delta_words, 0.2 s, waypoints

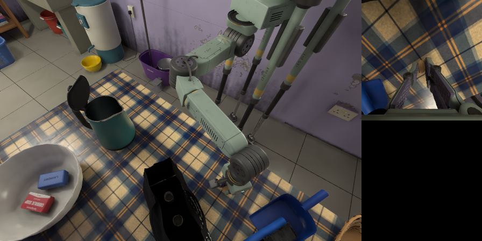R 167 656 157, 0 100 0, -27 0 96, 17. Camera 675, 0 82 57, 100 0 0

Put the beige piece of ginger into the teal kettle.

R left 4 up 27 away 2 tipaway 0 close 6
